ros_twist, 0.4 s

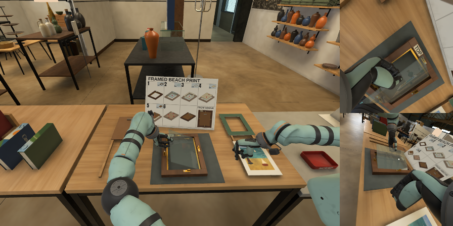R 508 -61 83, -18 28 -94, 82 57 1, 0, tips 18 37 68, 15 40 104, 5 37 62. L 672 189 79, 1 -94 -35, -2 -35 94, 0, tips 15 -40 101, 18 -49 104, 4 -50 104. Base. Camera 159 320 632, 79 -19 -59, -23 -97 1

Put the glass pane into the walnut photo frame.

right_twist: {linear: {x: 0.000, y: -0.001, z: 0.000}, angular: {x: 0.00, y: 0.00, z: 0.00}}
right_gripper: {position: 0.000}
right_thumb: {thumb_x: 0.000, thumb_y: 0.000, thumb_z: 0.000}
right_index: {index_x: 0.000, index_y: 0.000, index_z: 0.000}
right_middle: {middle_x: 0.000, middle_y: 0.000, middle_z: 0.000}
left_twist: {linear: {x: 0.006, y: 0.004, z: -0.019}, angular: {x: 0.04, y: 0.03, z: -0.01}}
left_gripper: {position: 0.000}
left_thumb: {thumb_x: -0.010, thumb_y: 0.040, thumb_z: 0.030}
left_index: {index_x: 0.002, index_y: -0.033, index_z: 0.018}
left_middle: {middle_x: 0.000, middle_y: -0.019, middle_z: 0.010}
cmd_vel: {linear: {x: 0.000, y: 0.000}, angular: {z: 0.000}}
